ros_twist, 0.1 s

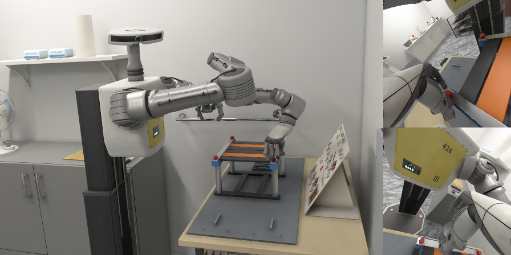R 323 101 352, 0 0 -100, -93 37 0, 39, tips 13 13 128, 16 89 130, 7 47 80, -11 43 71. L 581 59 189, 0 0 -100, 61 80 0, 16, tips 16 -28 122, 17 -74 123, 7 -47 78, -11 -43 69. Base. Camera 578 -1435 687, -21 95 -23, 98 20 -6

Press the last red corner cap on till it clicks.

right_twist: {linear: {x: 0.000, y: 0.000, z: 0.000}, angular: {x: 0.00, y: 0.00, z: 0.00}}
right_gripper: {position: 0.039}
right_thumb: {thumb_x: 0.000, thumb_y: 0.000, thumb_z: 0.000}
right_index: {index_x: 0.000, index_y: 0.000, index_z: 0.000}
right_middle: {middle_x: 0.000, middle_y: 0.000, middle_z: 0.000}
right_ring: {ring_x: 0.000, ring_y: 0.000, ring_z: 0.000}
left_twist: {linear: {x: -0.004, y: -0.001, z: 0.010}, angular: {x: 0.00, y: 0.00, z: 0.00}}
left_gripper: {position: 0.016}
left_thumb: {thumb_x: 0.000, thumb_y: 0.000, thumb_z: 0.000}
left_index: {index_x: 0.000, index_y: 0.000, index_z: 0.000}
left_middle: {middle_x: 0.000, middle_y: 0.000, middle_z: 0.000}
left_ring: {ring_x: 0.000, ring_y: 0.000, ring_z: 0.000}
cmd_vel: {linear: {x: 0.000, y: 0.000}, angular: {z: 0.00}}
